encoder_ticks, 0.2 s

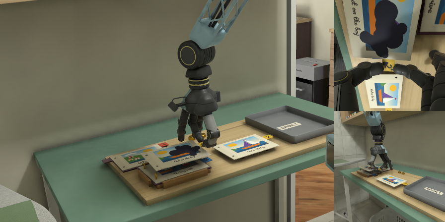R joints -53 34 -5 108 4 39 27, 479 472 76, 0 -1 -100, 95 31 0, 19, tips 0 -24 159, 30 95 176, 0 18 161, -30 95 176. Torso joints 475. Camera -702 654 574, 95 -6 -31, -10 -99 -9
1449,2431,1987,3278,2097,2489,2352,19,0,-24,159,30,95,176,0,18,161,-30,95,176,475

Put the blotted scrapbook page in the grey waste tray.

1472,2407,1956,3324,2124,2471,2406,4,0,-7,149,30,95,176,0,-8,144,-30,94,176,475
